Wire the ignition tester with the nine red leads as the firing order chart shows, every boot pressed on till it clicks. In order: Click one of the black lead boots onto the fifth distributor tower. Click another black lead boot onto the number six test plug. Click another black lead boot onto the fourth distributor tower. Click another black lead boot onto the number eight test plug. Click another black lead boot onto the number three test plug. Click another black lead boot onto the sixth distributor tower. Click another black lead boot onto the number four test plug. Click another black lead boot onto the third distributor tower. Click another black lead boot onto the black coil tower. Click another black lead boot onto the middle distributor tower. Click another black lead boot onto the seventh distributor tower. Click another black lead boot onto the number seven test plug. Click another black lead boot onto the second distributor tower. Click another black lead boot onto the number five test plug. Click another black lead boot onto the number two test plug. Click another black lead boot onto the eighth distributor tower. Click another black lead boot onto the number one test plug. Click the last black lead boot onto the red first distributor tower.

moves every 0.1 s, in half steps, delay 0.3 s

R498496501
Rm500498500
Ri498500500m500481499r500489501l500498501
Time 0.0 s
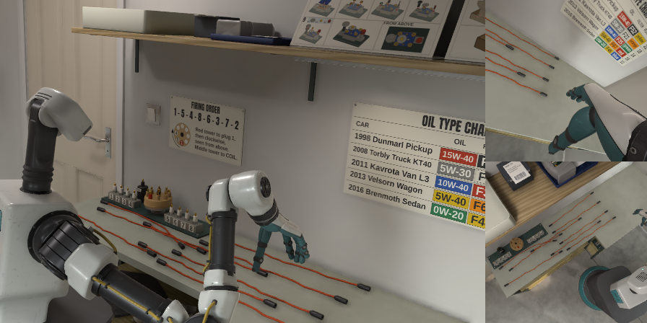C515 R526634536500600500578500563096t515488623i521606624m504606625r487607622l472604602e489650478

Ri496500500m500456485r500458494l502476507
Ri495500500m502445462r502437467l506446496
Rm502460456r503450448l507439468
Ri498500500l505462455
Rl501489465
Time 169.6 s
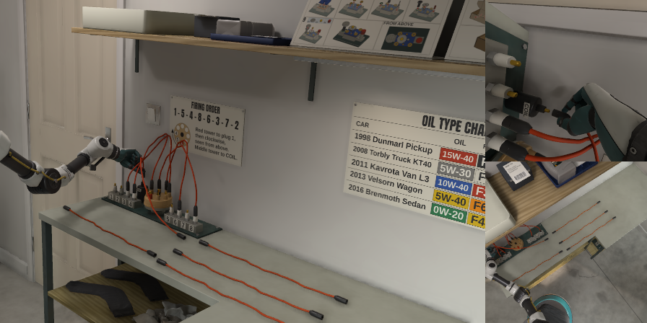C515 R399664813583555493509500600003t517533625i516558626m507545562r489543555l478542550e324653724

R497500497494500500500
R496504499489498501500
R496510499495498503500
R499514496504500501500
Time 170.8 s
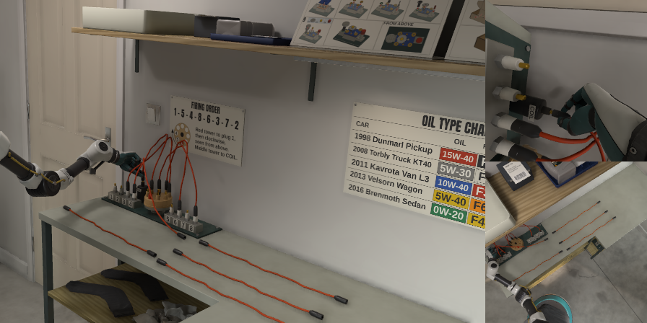C515 R399667813583555495508496600003t516534625i517558626m507545563r489543555l478542550e324655722

hold
hold
hold
R499506496506502500500
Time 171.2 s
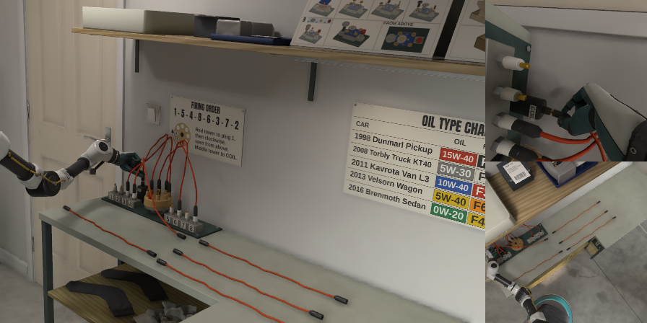C515 R399667813583555495508496600002t516534625i516558626m507545563r489543555l478542550e324655722

R498512493513502499500
R496518491517500498500
R497524489515500500500
R499528489510500501500
R500530492506500501500
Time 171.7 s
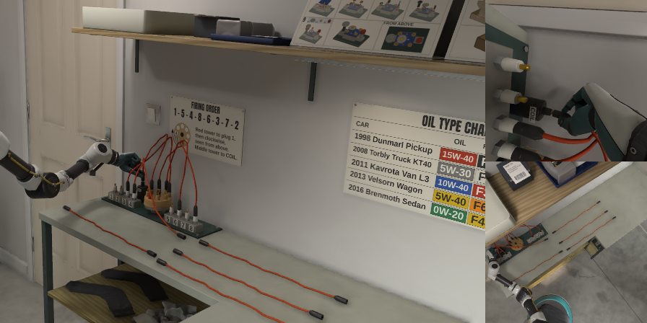C515 R399668813584555498509490599002t515534625i516558626m507545563r489543555l478542550e324657720

Rt508534483
hold
hold
Rt510532484
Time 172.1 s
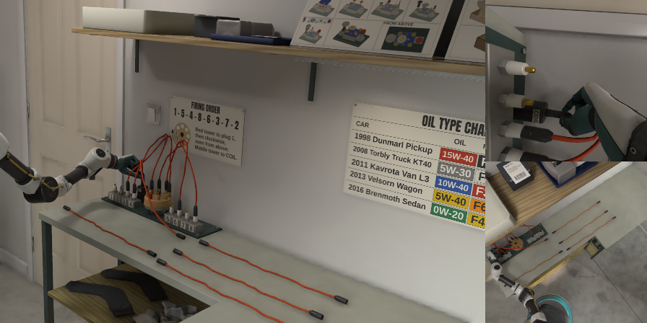C515 R399670812584554503507482598001t512537624i515560626m507545563r489543555l478542550e325660717

R500518494495502503500
R499510496491502504500
R498502500484502504500
R500494502481502503500
R498488501483500502500
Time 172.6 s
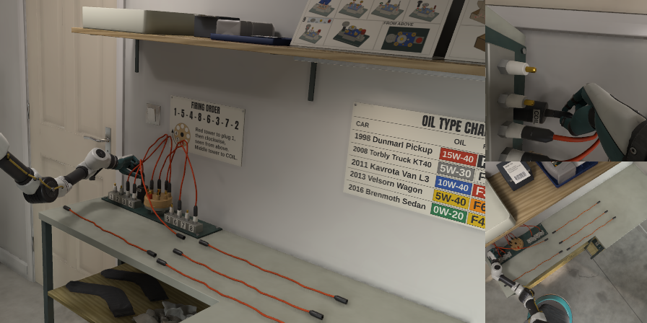C515 R399670812584554503508482598001t512537624i515560626m507545563r489543555l478542550e325660716

R496490499489500501500
Rt507530487i507466483
R497492497t506522492i505473488m500500499
Rt505516495i504479492
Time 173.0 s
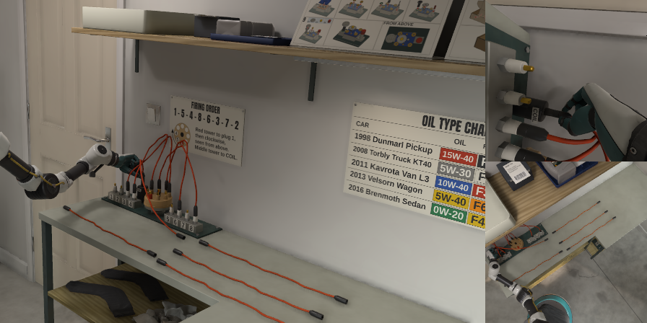C515 R399669813583555497508492599002t515536624i516559626m507545563r489543555l478542550e324657720

Rt505522492i505475489
R496496499t504527489i505470485
R498498501i504470485m500500501
Rt503512496i503486495m500500501
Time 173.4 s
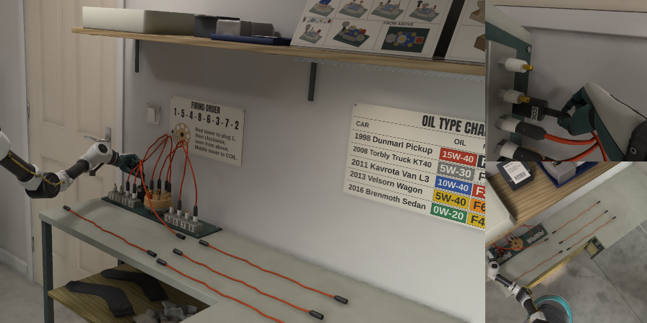C515 R399669813583555496508494599003t517534625i517559626m507545562r489543555l478542550e324656721

Rt501500500i501501500m500501500
Rt501498500i501503500m500500499
Rt500496500i500505500
Rt500494499i499509500m500498503r500499502l500499501
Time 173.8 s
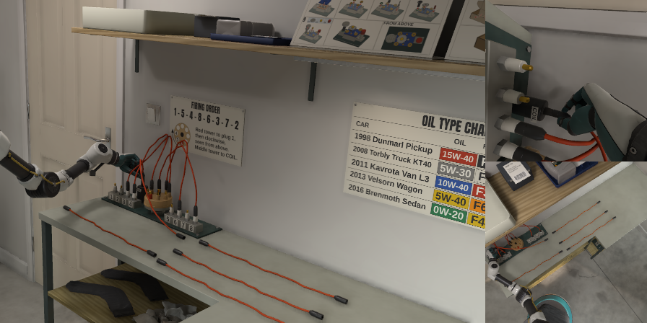C515 R399669813583555496509494599003t517534625i517558626m507545562r489543555l478542550e324656721

Rt499494499i499506500m500499506r500498506l501498505
Rt498498499i498503499m500501507r500498504l501497505
Rm500500506r500498506l501498505
R494494499t499502500i499499500m500499506r500499505l500500503
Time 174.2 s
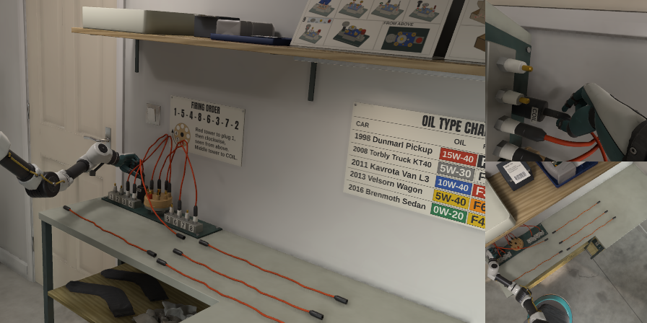C515 R399669813583556496509494599010t517529625i517564626m507545562r489543556l478542551e324656721

R490492498r500499505l500500503
R482486499i500499500m500500503r500500502
R473482499t500499500i500501500r500500501l501500502
R453474492
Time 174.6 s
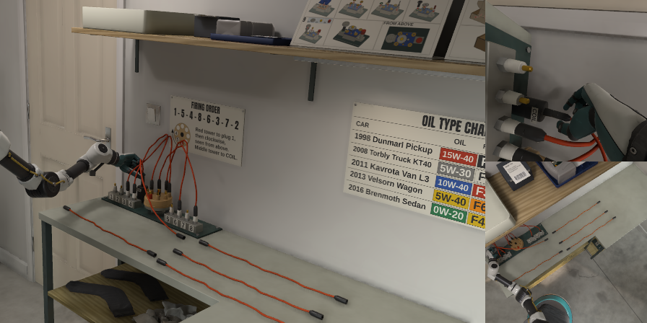C515 R399669813583555496509494599014t515527624i515567625m507544571r490540563l478539557e324656721

R431466480
R412466463
R404472447500502500500
R411482428500506500500
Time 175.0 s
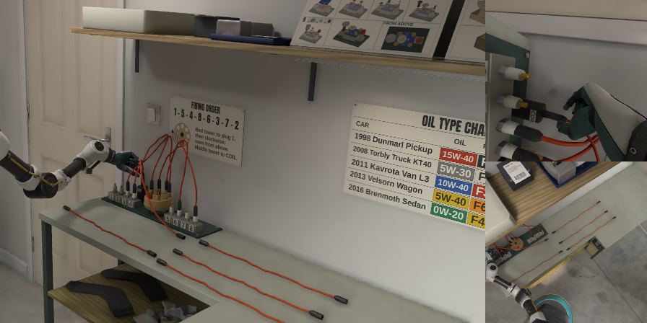C515 R394666813583555496509494599014t515527624i515567626m507544574r490540566l479539559e321658721

R420488416500510502500
R456496404500514502500
R498504396499516504500
R544510400499518504500
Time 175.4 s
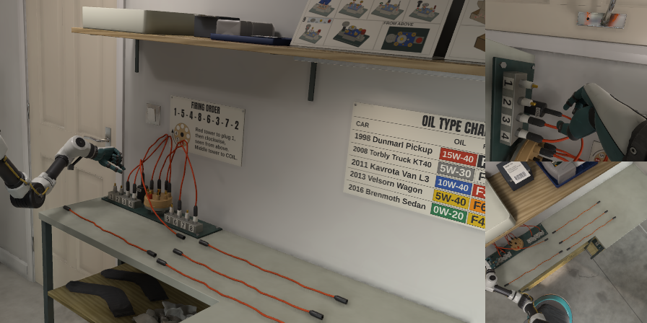C515 R376661804583555496509494599014t515526624i515568626m507544574r490540566l479539559e311666714

R572512411499518504500
R588512423499520504500
R591512428499520504500
R591510428499522504500
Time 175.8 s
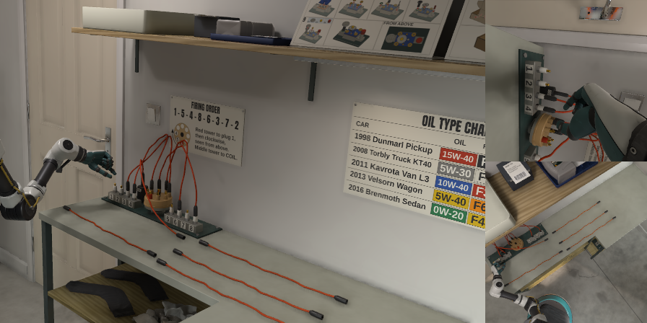C515 R374662784581557488519494598014t515526624i515568626m507544574r490540566l479539559e311673702

R589510428499522504500
R589512426499522504500
R591512426499522504500
R591512428499522504500
